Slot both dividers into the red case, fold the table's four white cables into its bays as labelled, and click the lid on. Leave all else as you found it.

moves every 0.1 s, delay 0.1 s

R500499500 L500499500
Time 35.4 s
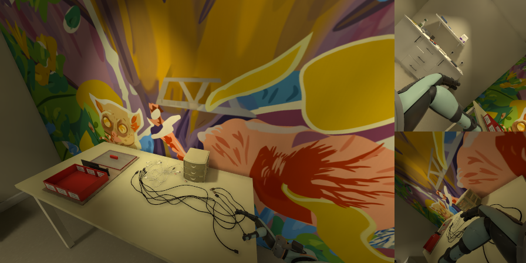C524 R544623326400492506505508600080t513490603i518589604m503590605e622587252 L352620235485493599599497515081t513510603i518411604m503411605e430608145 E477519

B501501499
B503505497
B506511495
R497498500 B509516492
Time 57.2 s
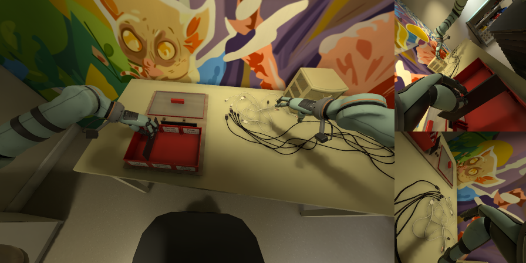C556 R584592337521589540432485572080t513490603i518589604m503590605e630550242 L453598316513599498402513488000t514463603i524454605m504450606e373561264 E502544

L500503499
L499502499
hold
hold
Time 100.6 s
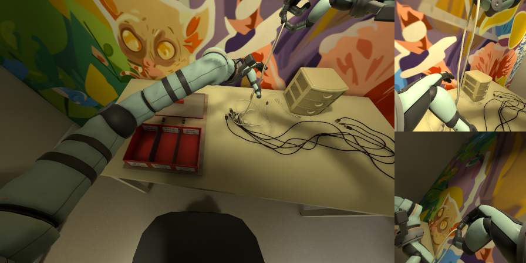C556 R547526347445580524446444563000t514533591i516544592m506538552e618542271 L552563345578557473464504407081t513531589i518390590m503389591e445559303 E502544

hold
hold
hold
hold
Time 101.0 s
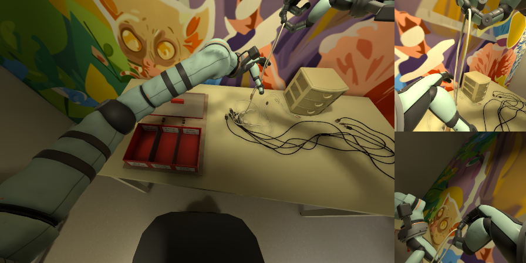C556 R547526347445580524446444563000t514533591i516544592m506538552e618542271 L552562345577557472463504407081t513531589i518390590m503389591e446559303 E502544

hold
hold
Lt494498502i502505505m500505506
Lt488489508i501505506m500506507
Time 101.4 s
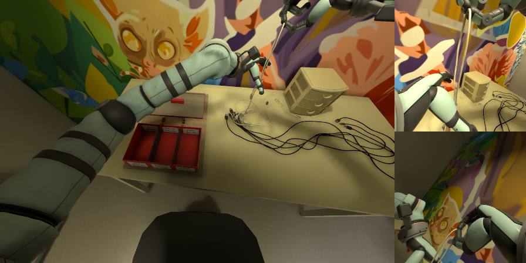C556 R547526347445580524446444563000t514533591i516544592m506538552e618542271 L552562345577557472463504407081t513531589i518390590m503389591e446559303 E502544

Lt490481511i501512507m500513506
Lt494484509i500515507m500516505
Lt500479508i502514506m498511505
Lt504467507i503510505m498506505
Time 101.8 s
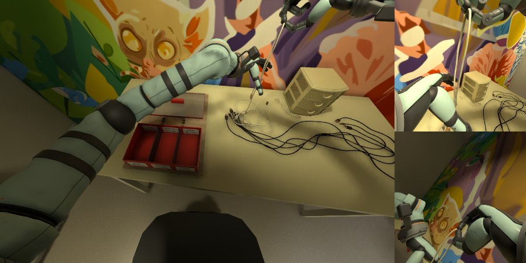C556 R547526347445580524446444563000t514533591i516544592m506538552e618542271 L552562345577557472463504407081t502514600i519404599m503404599e446559303 E502544

Lt504468505i502510504m499506505
Lt504471502i500510504m500509504
Lt503481500i499511503m500511504
Lt502487499i499511503m500512503
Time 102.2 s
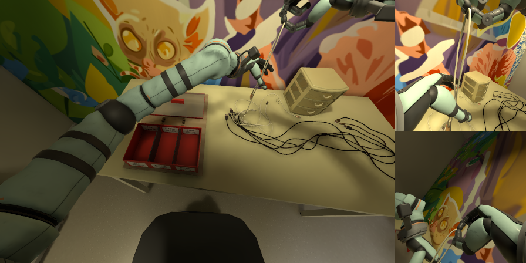C556 R547526347445580524446444563000t514533591i516544592m506538552e618542271 L552562345577557472463504407057t506482606i522415603m502411605e446559303 E502544

Lt502491498i499512502m500512502
Lt502493498i499512502m501512502
R499499498 L497498499t502493498i499513501m501512501
R499503498499500501500 L487495500502500503500t501495498i499513500m501512500e490493502
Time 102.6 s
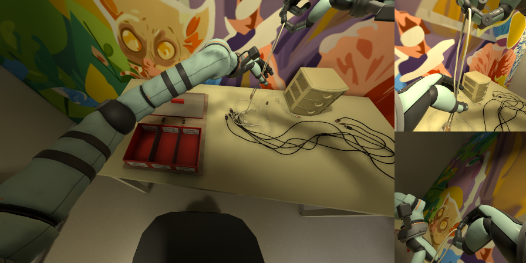C556 R547526347445580524446444563000t514533591i516544592m506538552e618542271 L552562345577557472463504407028t508468605i520429607m502425608e446559303 E502544

R499508499497500502500 L474491502503500506500i499514499m500513500
R498513499496500503500 L463488504504499508500i499513498m500512499
R498517499495500504500 L457487504505499509500i499513498m500512499
R499521499495500504500 L458487504506500510500i499512497m501513497
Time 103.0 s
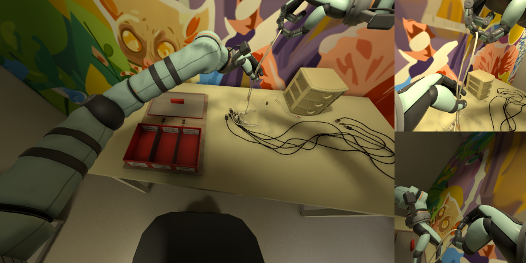C556 R547531347443579521447445565000t514533591i516544592m506538552e618545270 L542560346573564476464506407007t509463603i519446606m503441608e437555304 E502544

R499526498496499503500 L463487503506500511500
R499535498498499502500 L474488502506500511500i499505498
R500543499499500501500 L485489500506501511500m500503499
R500547499 L491490499506501510500
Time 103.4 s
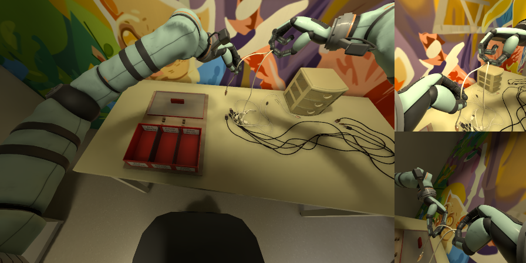C556 R547543347439577516450446567000t514533591i516544592m506538552e619552267 L527555348562577483464509407000t509463603i518457604m503452606e427548304 E502544

R499548499 L494490499506501509500
R499541499 L495492499505501508500
R499531499 L496494499504501507500
R499517499 L497495499503500504500
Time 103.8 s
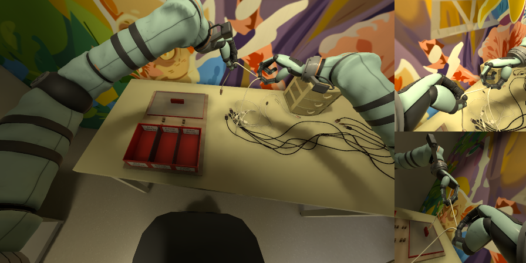C556 R546564347438577516450446568000t514533591i516544592m506538552e618564264 L524552348550586489461511409000t509464603i518456604m503452606e427542305 E502544

Rt502512492i502488492
Rt503513491i503486491
Rt503515490i503485490
Rt503516488i503484488
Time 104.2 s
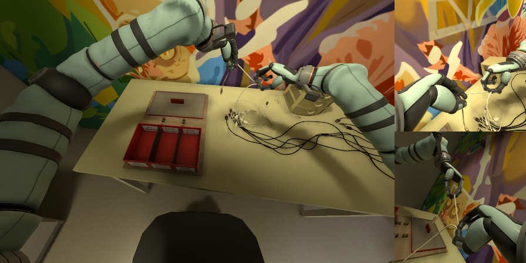C556 R546568347438577516450446568000t514534591i516545592m506538552e617567263 L524552348547588491460512409000t510463603i518453605m503452606e427540305 E502544

Rt504518487i504482487
Rt495499504i501492500
Rt490484508i502506505
Rt490483508i502512506
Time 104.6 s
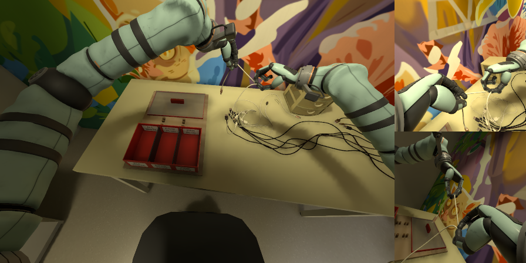C556 R546568347438577516450446568000t514535592i516545593m506538552e618567263 L524552348547588491460512409000t510463603i518453605m503452606e427540305 E502544

Rt493483506i501514505
Rt496490503i500510504
Rt498494502i500506503
Rt498496502i500505503
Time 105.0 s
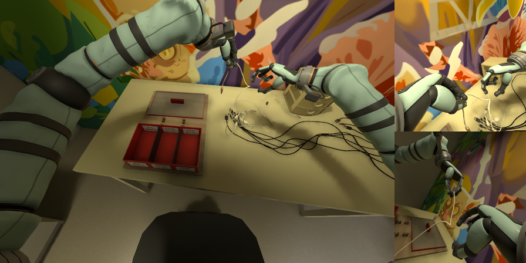C556 R547569347439577516450446568019t504517601i518558600m506538552e618567263 L523552349547588491460512409000t509464603i517457603m503453606e427540305 E502544

Rt499496501i500505502
Rt499497501i500505502
Ri500505502
Ri500504502
